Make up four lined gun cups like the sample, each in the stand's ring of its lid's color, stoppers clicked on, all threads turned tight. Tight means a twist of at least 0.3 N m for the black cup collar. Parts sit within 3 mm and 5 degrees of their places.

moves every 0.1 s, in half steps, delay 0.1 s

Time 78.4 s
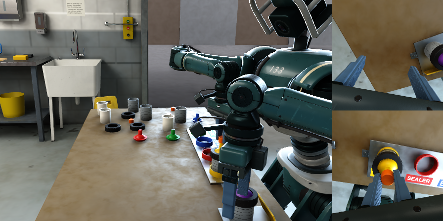C517 R545596471500600500454500589023e515540541 L533588376498600498549503587082e601548348

R500518500
R500516500
R500518500
R500522500
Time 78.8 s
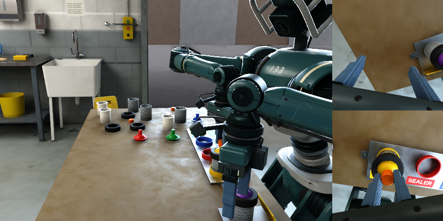C517 R545599471500600499453500589023e515541541 L533588376498600498549503587082e601548348

hold
hold
R500510500
R500500500
R500492500
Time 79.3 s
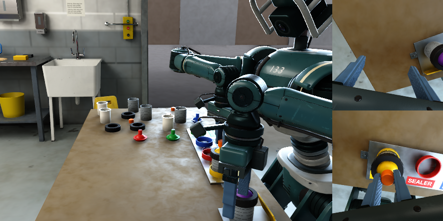C517 R545599471500600500454500589023e515541541 L533589376498600498549503587082e601548348

R500486500
R501488498
hold
hold
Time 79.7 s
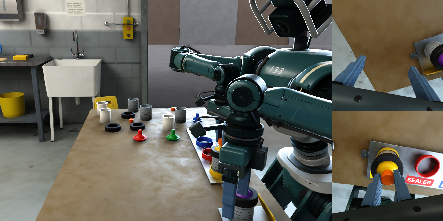C517 R545597471500600500454500589023e515540541 L533588376498600498549503587082e601548348

hold
R500506500
R500512500498500499516
hold
